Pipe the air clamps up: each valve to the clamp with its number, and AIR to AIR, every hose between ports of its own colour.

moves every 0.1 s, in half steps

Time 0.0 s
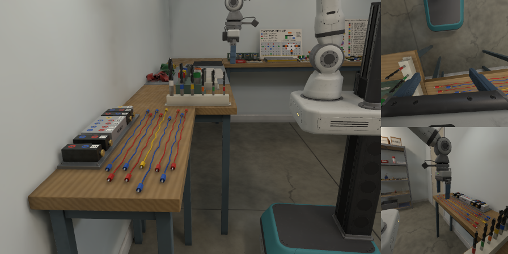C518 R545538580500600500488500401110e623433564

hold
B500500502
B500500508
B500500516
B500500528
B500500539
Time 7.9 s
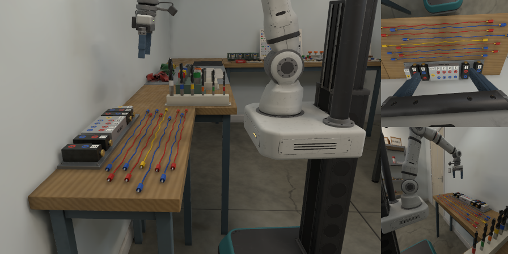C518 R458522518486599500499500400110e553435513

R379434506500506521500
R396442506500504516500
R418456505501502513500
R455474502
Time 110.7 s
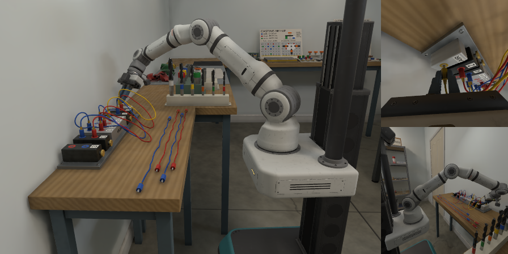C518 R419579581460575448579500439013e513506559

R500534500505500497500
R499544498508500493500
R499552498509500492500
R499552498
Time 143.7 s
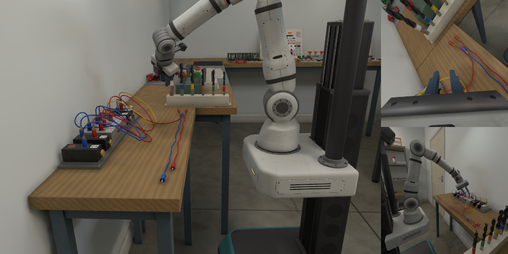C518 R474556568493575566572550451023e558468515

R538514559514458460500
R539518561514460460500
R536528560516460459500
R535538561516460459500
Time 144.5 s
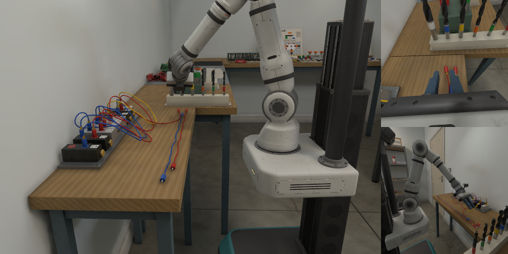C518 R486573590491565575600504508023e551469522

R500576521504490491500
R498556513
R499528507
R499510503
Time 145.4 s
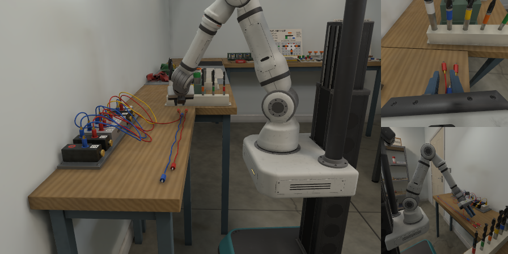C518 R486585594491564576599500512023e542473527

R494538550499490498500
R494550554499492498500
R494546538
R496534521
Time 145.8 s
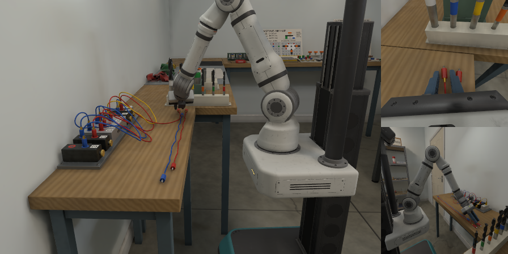C518 R484594603488564575599499517023e535478535

R499522510
R501508502
hold
R500502500
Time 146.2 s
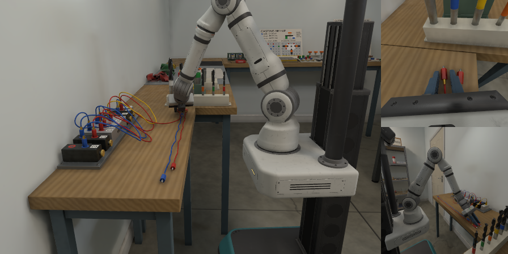C518 R484596604487564576599499517023e533479536

hold
R500502500500500500477
hold
hold
hold
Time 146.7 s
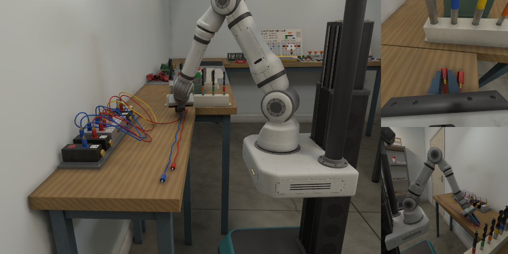C518 R484596604487564576599500517013e533480536

R502496499
R503472489
R503440480497500499500
R502416471486506503500
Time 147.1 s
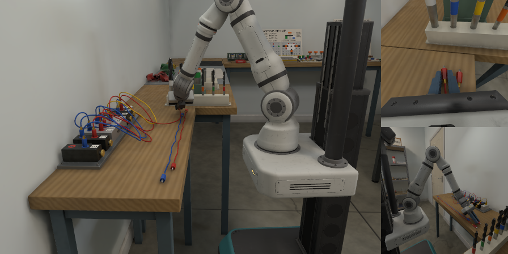C518 R484591602487565575599499517013e537476533

R498406469473512506500
R485410462463514507500
R473424456458514508500
R460438454457514509500
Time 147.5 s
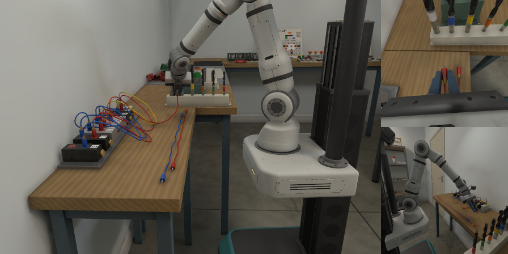C518 R482573594490580560600507507013e552470525

R448448449452516509500
R436456444446518510500
R430466441442520512500
R426474443442520512500
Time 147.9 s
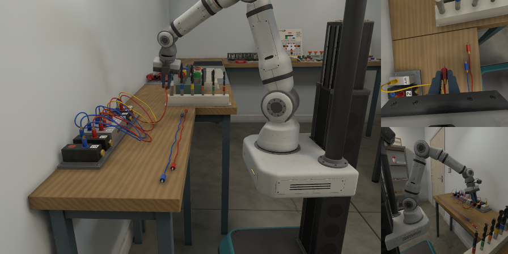C518 R470564583489595529599514491013e550470526

R426478443441520510500
R424484444441518510500
R423486445441520510500
R421488446443520509500
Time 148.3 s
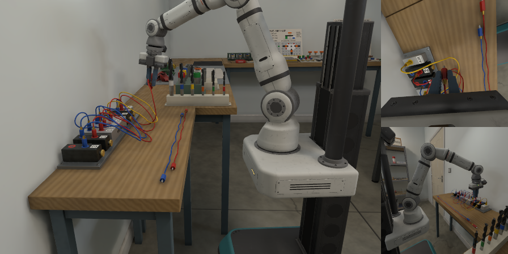C518 R455559572483598492595514473013e541475533

R418490445443520509500
R413494444442520512500
R404496444441522510500
R394504447445520508500
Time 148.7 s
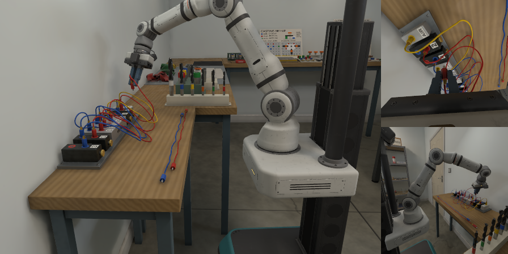C518 R437557560473587458589506456013e529482540

R389524462460514507500
R394544480475510505500
R420562493
R449570499496502500500
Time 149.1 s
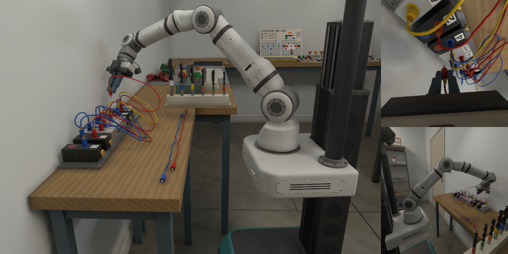C518 R416563555467576444586500449013e514496545

R478562501
R494548501
R502528499
hold
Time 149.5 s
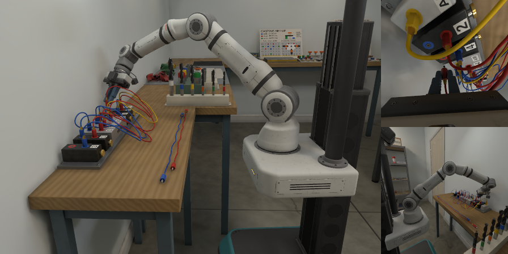C518 R413573555466575443586500449013e510501547

hold
hold
hold
hold
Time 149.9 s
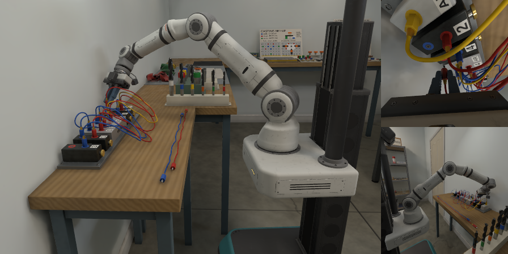C518 R413573555467575443586500449013e510501547

R500512500
R500524500
R500530500
R500526500
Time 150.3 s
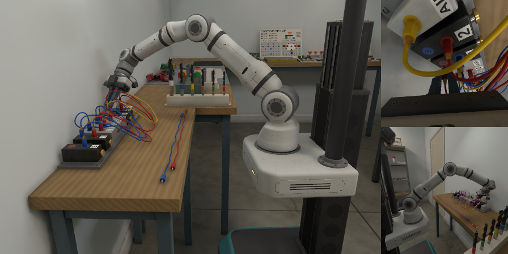C518 R413577555467575443586500449013e509502547

R500528500502500499500
R500532500505500497500
R502542499508500493500
R501552497509500492500
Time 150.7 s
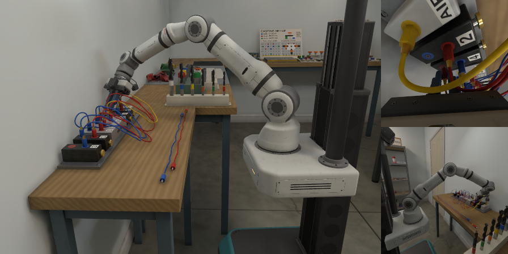C518 R413580555466576444586501449013e508503548

R499554498508500491500
R502540499
R502526499502500495500
R503510501496500498500
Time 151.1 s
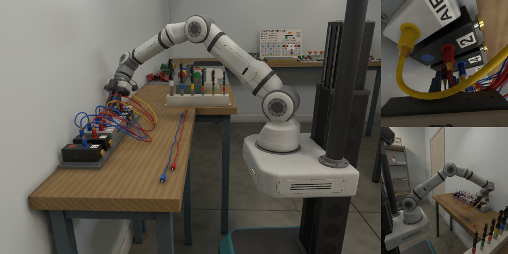C518 R413581555466576445586501449013e508503547

R503502501496500498500
R503496501497498499500
R503494501
hold
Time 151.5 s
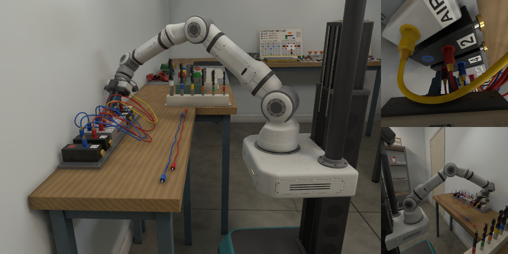C518 R413581555467575443586500449013e508503548

hold
R503494501500500500510
hold
hold
hold
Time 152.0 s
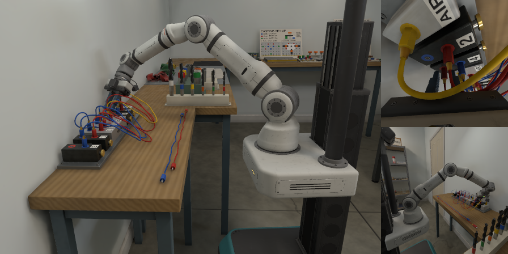C518 R413580555467575443586500449023e509503548

R505488509
R515464526
R530434545
R546410557
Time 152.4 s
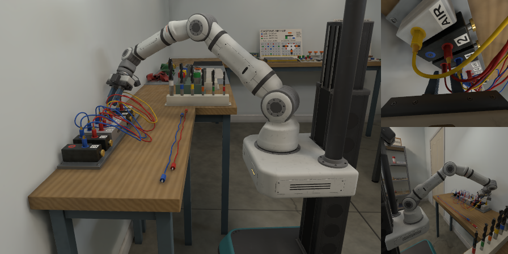C518 R416574560467575443586500449023e511500549

R562406532499506494500
R575414487495518482500
R578436439490528471500
R572460416487536461500
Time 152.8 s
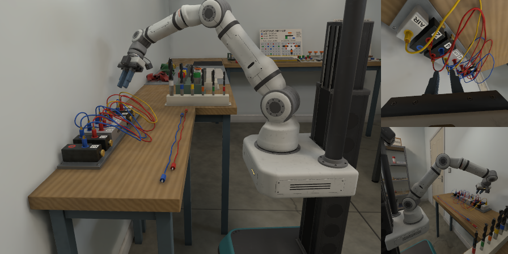C518 R430557559468577444579489440023e524488545

R561480405487540457500
R554488405487542457500
R551492407487542457500
R546494412487542457500
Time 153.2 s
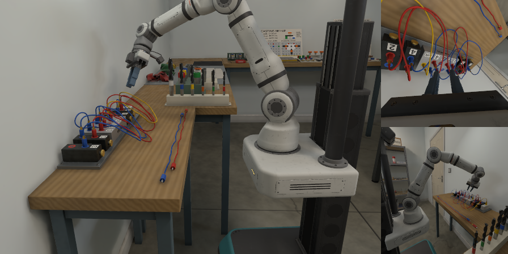C518 R442554540476580446551463422023e534478533

R543498414487542457500
R543498414485542458500
R542500416485542458500
R539500418485542458500
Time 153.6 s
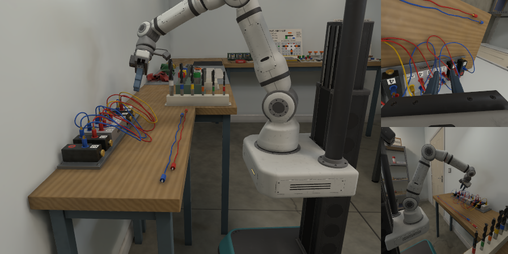C518 R451553523484581444513446417023e541473525

R537500419487542457500
R537500419487542457500
R539502418485542458500
R540504420485542458500
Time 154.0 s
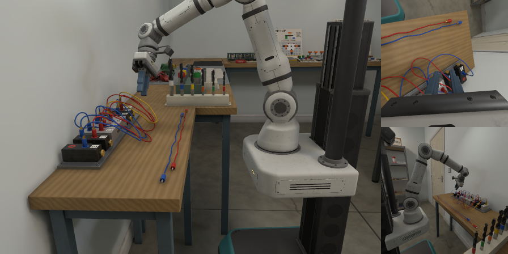C518 R459554506491580441471441425023e546471520

R540504420485542458500
R539504418487542457500
R539506416487542457500
R539508416485542458500
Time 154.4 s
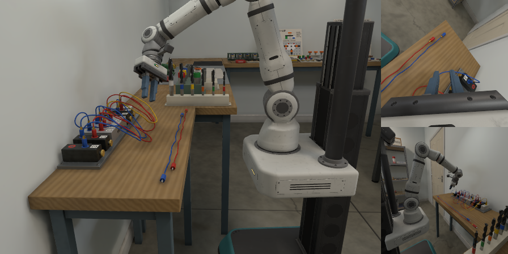C518 R467555489496576435434449444023e551469515

R538510414485542458500
R539514411485542458500
R540518408485542458500
R542524407485542458500
